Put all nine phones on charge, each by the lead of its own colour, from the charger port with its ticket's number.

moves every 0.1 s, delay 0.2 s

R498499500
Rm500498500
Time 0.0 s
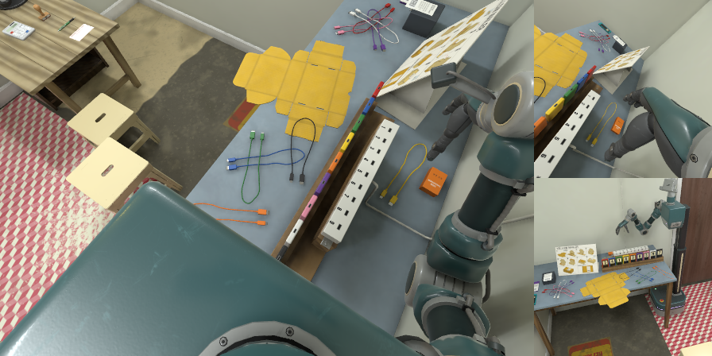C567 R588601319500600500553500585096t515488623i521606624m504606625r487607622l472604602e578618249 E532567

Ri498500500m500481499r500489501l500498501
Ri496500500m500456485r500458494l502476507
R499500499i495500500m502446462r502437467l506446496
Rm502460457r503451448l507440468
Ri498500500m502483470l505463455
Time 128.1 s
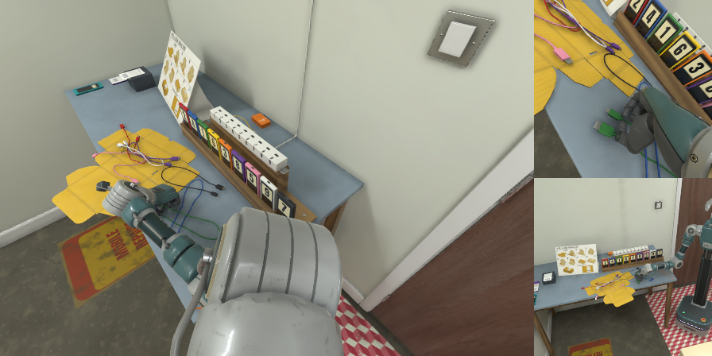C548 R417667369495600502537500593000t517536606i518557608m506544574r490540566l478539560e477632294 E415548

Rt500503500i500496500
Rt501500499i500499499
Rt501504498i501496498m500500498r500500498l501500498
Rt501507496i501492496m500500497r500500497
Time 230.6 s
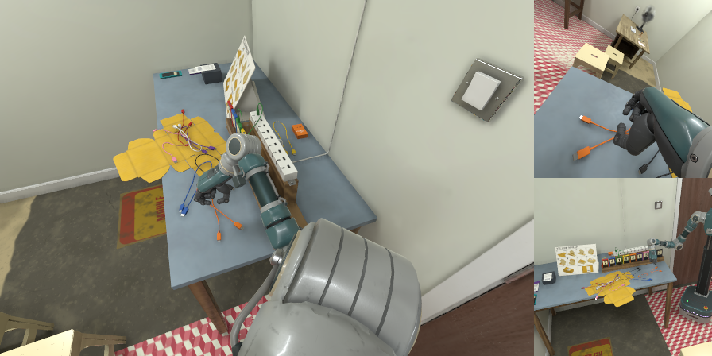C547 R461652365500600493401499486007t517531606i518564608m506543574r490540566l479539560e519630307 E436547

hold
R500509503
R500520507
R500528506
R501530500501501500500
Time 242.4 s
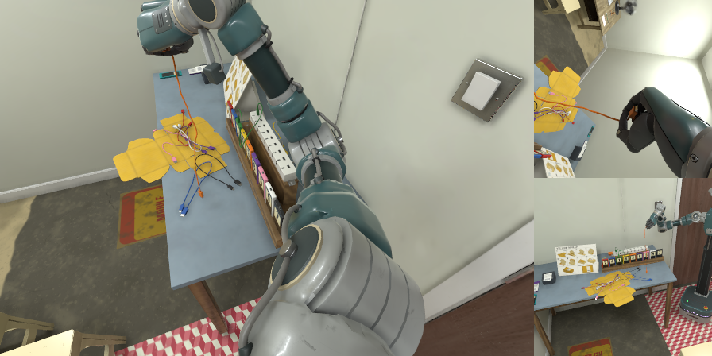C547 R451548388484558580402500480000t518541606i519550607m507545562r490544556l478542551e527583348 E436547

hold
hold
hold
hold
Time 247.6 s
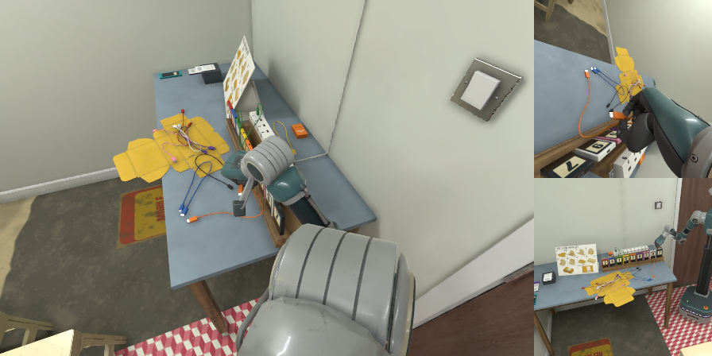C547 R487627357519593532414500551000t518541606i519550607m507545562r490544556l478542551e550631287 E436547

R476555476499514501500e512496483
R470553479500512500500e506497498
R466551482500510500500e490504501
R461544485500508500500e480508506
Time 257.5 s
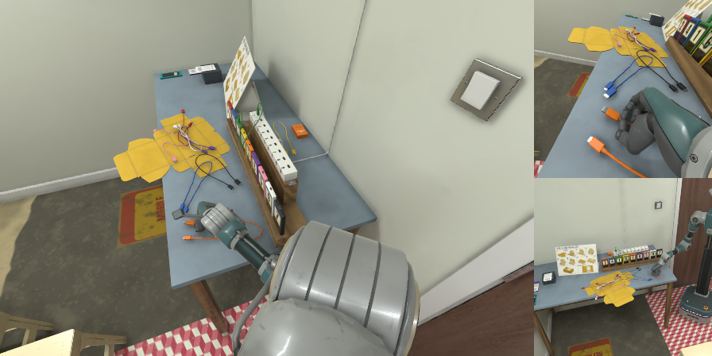C547 R442678364457590495487499599000t518538605i519551608m507545566r490542559l478540553e529637286 E436547

R502487501t502514493i503487491
R501472505500500497500t502515492i503486490
R499460506501500493500t502516491i504485489
R497455507502499484500t502514493i503487491m500500499r500501499l500500499
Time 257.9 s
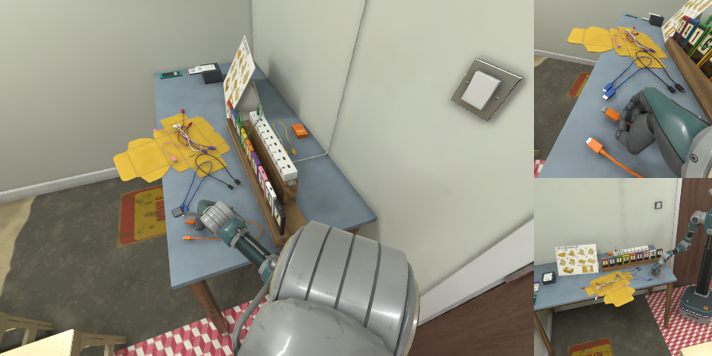C547 R443673365459591495487500599000t518538606i519551608m507544565r490542558l478541552e529637287 E436547

R495454507503498474500t501512494i502488492m500501498r500501498
R494453507504497467500t502514492i503486490e464483550
R494452507504497464500t502516490i503484488
R495451508504497464500t502518488i503482486
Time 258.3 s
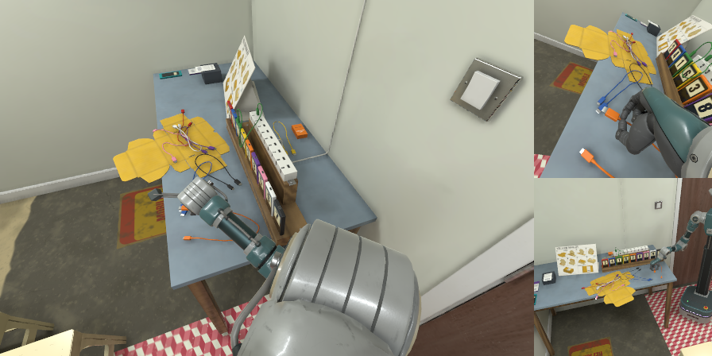C547 R442655368490599499485500599000t518538606i520552608m507545563r490543556l478541552e518633302 E436547

R495450508504496465500t503519487i504482485
R496448508505496466500t503520487i504481485
R497448509505496467500e456471522
R497447509505496469500t503521486i505480484e446483497
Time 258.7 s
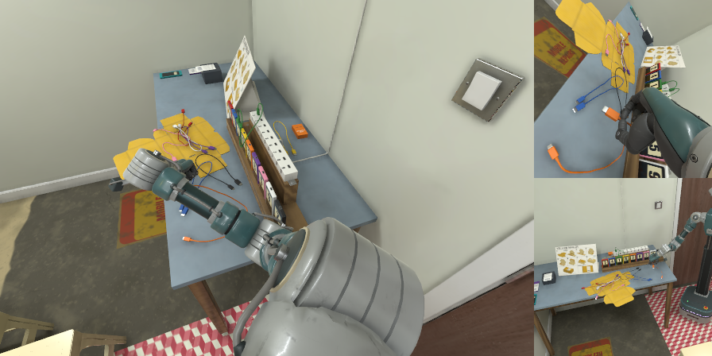C547 R442635372539592507481501598000t518538606i519551608m507545563r490543556l478541551e501621319 E436547

R496447507504496470500e445488484
R497445506504496472500t503522485i505479483e453485487
R498443509505495473500e462481492
R500442510505494475500e467482492
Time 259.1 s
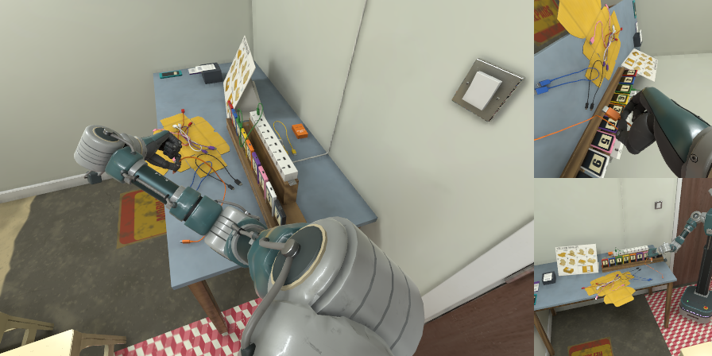C547 R442614376570570514477504597000t518538606i519551608m507545563r490543556l478541551e485616317 E436547

R500441509505494477500e470482492
R499439508505494480500e474481495
R500438509504494482500e480479502
R501438509503494486500e485476509
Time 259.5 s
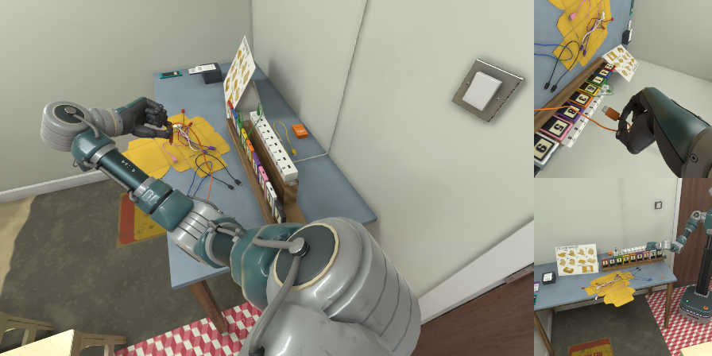C547 R442586381589539525471506595000t518539606i519551608m507545563r490543556l478541551e468606313 E436547

R501440509502494489500e485476507
R502445506502494492500e486477505
R502453503502495494500
R503460499501496497500
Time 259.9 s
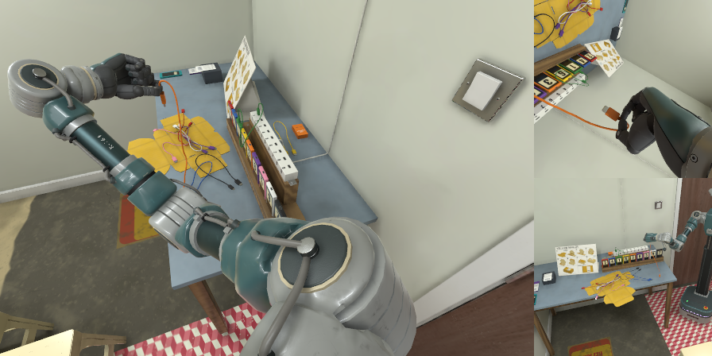C547 R442561385591524533464508593000t518539606i519551608m507545563r490543556l478541551e461596315 E436547

R504468497500497498500
R503478496500497499500t503521486i505480484m500500499l500501499
R502490497t502517489i504483487r500501499
R501497498t502512493i503487491m500500498r500501498l500501499
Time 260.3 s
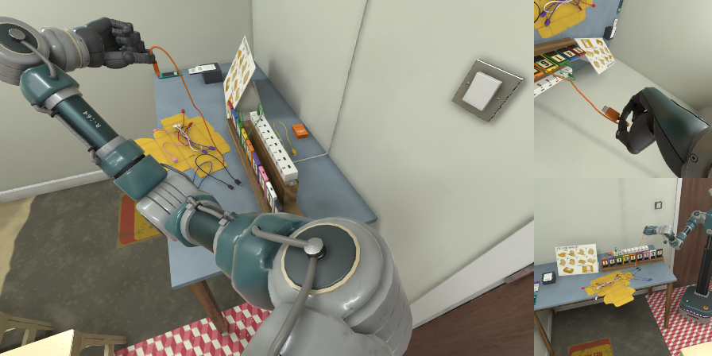C547 R443548385590520538460509591000t518539606i519551609m507545563r490543556l478542551e459590317 E436547

Rt501511494i502489492m500500499r500500499
Rt501509495i502490493l501500500
Rt500506497i501493495m500499502r500499502l501499501
Rt500504498i500494497m500499504r500499503l501498503
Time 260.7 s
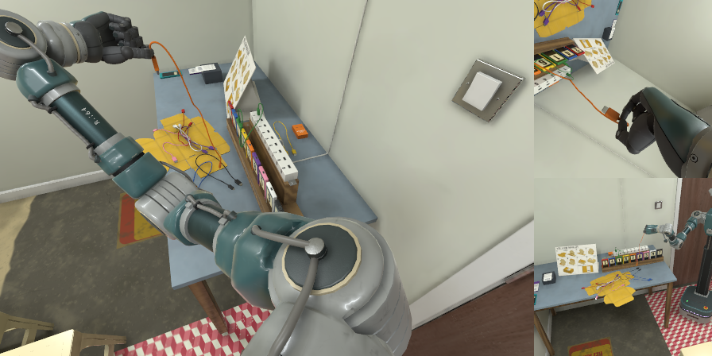C547 R443547385590520538459509591000t518538606i520552609m507545561r490543555l478543550e459590317 E436547

Rm500499505r500499504l501498503
Ri501494496m500500505r500499504l501499503
Rm500500503
Rm500500502l500500502
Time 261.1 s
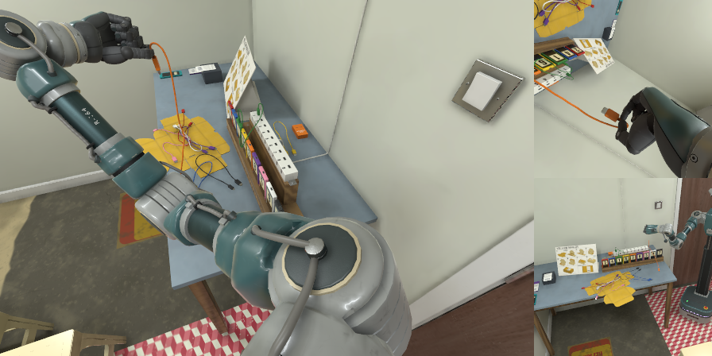C547 R443547385590520538459509591000t517537607i519552609m507544567r490542559l479540554e459590317 E436547

hold
hold
hold
hold
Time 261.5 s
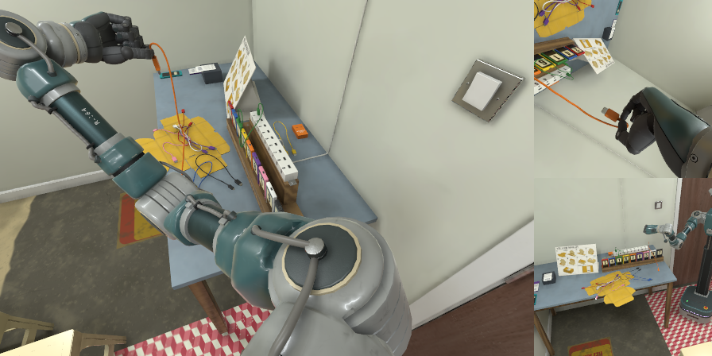C547 R443547385590520538459509591000t518537607i519552609m507544568r490542561l478540555e459590317 E436547

hold
hold
hold
hold
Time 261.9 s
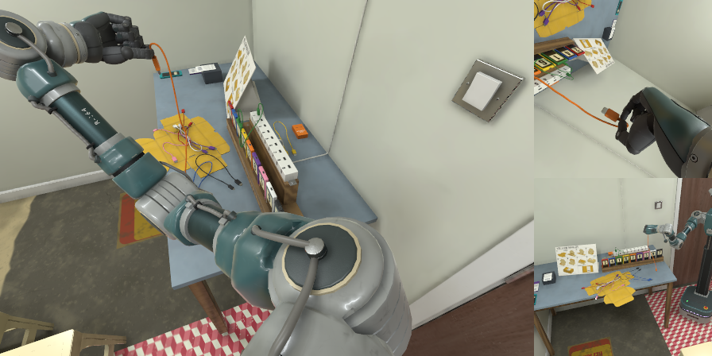C547 R443547385590520538459509591000t518537607i519552609m507544568r490542561l478540555e459590317 E436547

hold
hold
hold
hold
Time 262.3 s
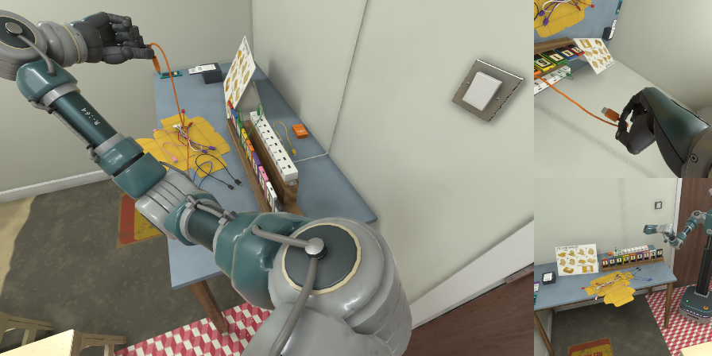C547 R443547385590520538459509591000t518537607i519552609m507544568r490542561l478540555e459590317 E436547

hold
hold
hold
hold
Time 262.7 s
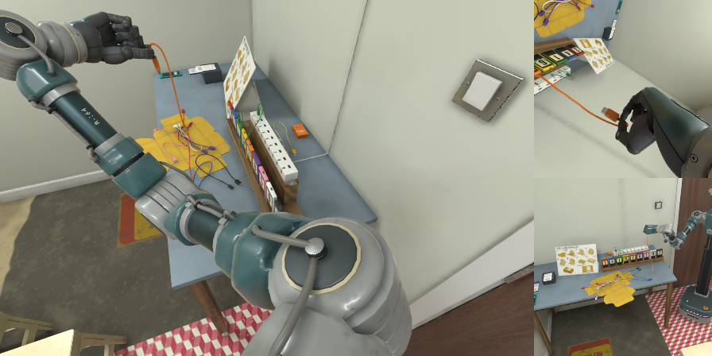C547 R443547385590520538459509591000t517537607i519552609m507544568r490542561l478540555e459590317 E436547

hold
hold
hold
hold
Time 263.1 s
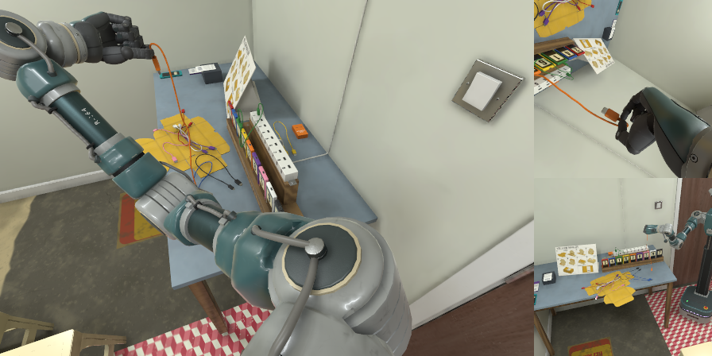C547 R443547385590520538459509591000t517537607i519552609m507544568r490542561l478540555e459590317 E436547

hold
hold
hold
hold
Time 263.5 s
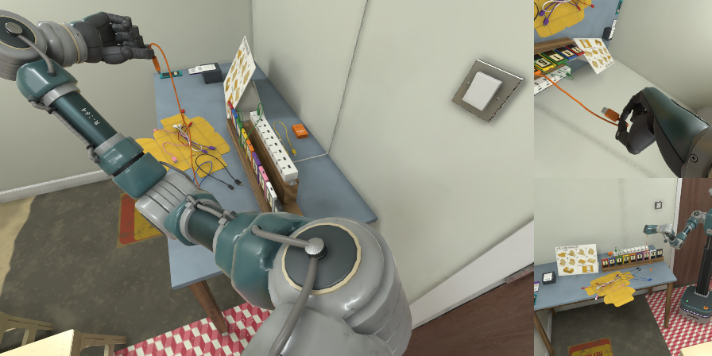C547 R443547385590520538459509591000t517537607i519552609m507544568r490542561l478540555e459590317 E436547

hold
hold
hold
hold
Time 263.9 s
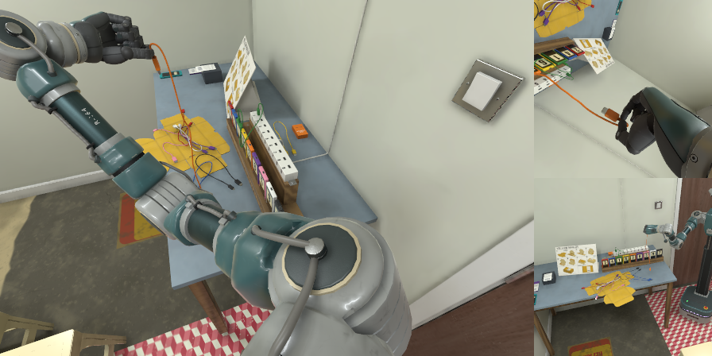C547 R443547385590520538459509591000t517537607i519552609m507544568r490542561l478540555e459590317 E436547

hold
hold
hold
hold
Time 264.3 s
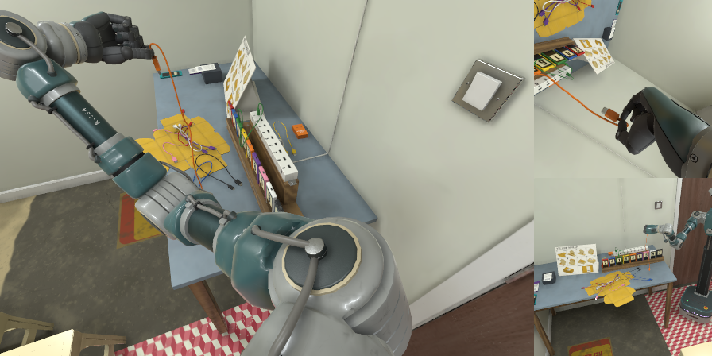C547 R443547385590520538459509591000t517537607i519552609m507544568r490542561l478540555e459590317 E436547

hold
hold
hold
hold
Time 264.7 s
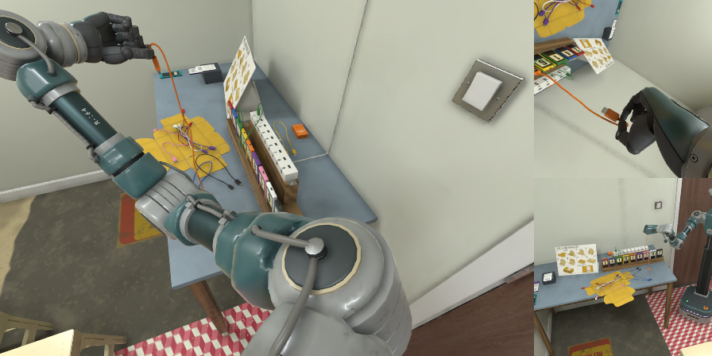C547 R443547385590520538459509591000t517537607i519552609m507544568r490542561l478540555e459590317 E436547

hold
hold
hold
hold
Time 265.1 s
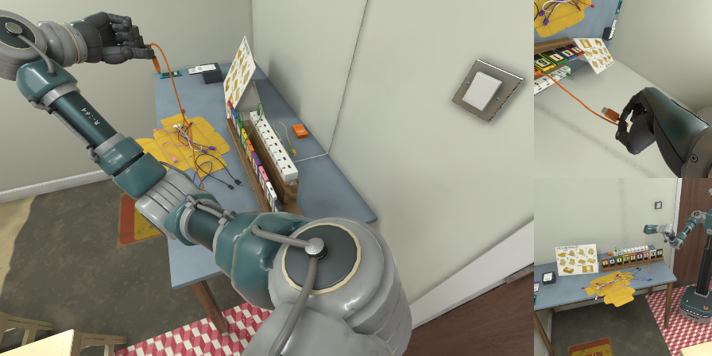C547 R443547385590520538459509591000t517537607i519552609m507544568r490542561l478540555e459590317 E436547

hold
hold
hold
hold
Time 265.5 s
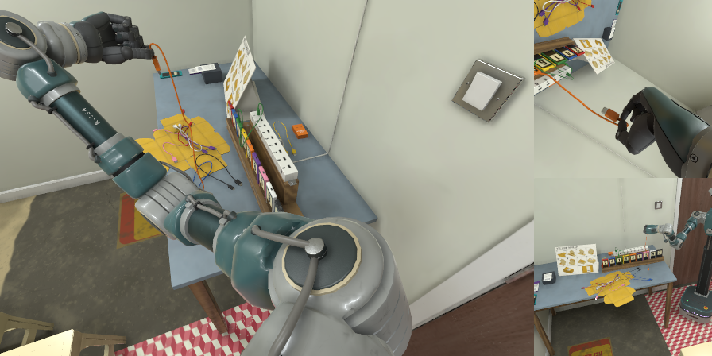C547 R443547385590520538459509591000t517537607i519552609m507544568r490542561l478540555e459590317 E436547

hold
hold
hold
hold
